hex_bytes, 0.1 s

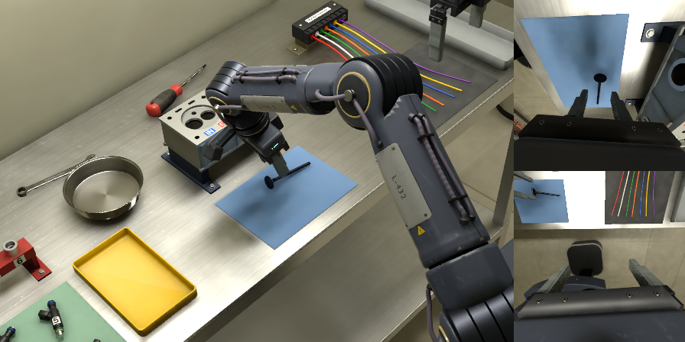R 279 752 1069, 0 100 0, 67 0 74, 110. L -32 991 1040, 26 95 19, -59 0 81, 43. Base. Camera 1050, -4 70 72, 100 6 0

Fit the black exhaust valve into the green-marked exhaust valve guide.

800800800800800800000806804834800800800D1F800800800
